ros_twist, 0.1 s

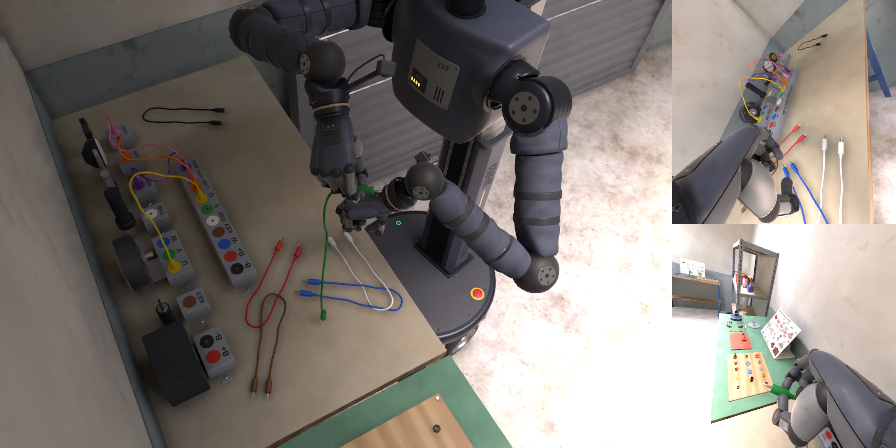R 491 188 430, -11 42 -90, 77 61 19, 1, tips 18 34 106, 19 56 108, 6 45 62, -11 43 56, -22 42 51. L 406 98 148, 20 4 -98, -51 86 -7, 16, tips 17 -25 106, 17 -68 107, 7 -43 74, -10 -41 66, -21 -39 59. Base. Camera 915 621 1214, -37 -44 -82, -76 65 0

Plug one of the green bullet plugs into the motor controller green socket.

right_twist: {linear: {x: -0.129, y: -0.205, z: 0.107}, angular: {x: 0.10, y: -0.14, z: 0.50}}
right_gripper: {position: 0.000}
right_thumb: {thumb_x: 0.000, thumb_y: 0.000, thumb_z: 0.000}
right_index: {index_x: -0.002, index_y: -0.007, index_z: -0.012}
right_middle: {middle_x: 0.000, middle_y: 0.000, middle_z: 0.000}
right_ring: {ring_x: 0.000, ring_y: 0.000, ring_z: 0.000}
right_little: {little_x: 0.000, little_y: 0.000, little_z: 0.000}
left_twist: {linear: {x: -0.035, y: -0.220, z: -0.036}, angular: {x: 0.20, y: -0.06, z: -0.37}}
left_gripper: {position: 0.016}
left_thumb: {thumb_x: 0.000, thumb_y: 0.000, thumb_z: 0.000}
left_index: {index_x: 0.000, index_y: 0.000, index_z: 0.000}
left_middle: {middle_x: 0.000, middle_y: 0.000, middle_z: 0.000}
left_ring: {ring_x: 0.000, ring_y: 0.000, ring_z: 0.000}
left_little: {little_x: 0.000, little_y: 0.000, little_z: 0.000}
cmd_vel: {linear: {x: 0.000, y: 0.000}, angular: {z: 0.00}}
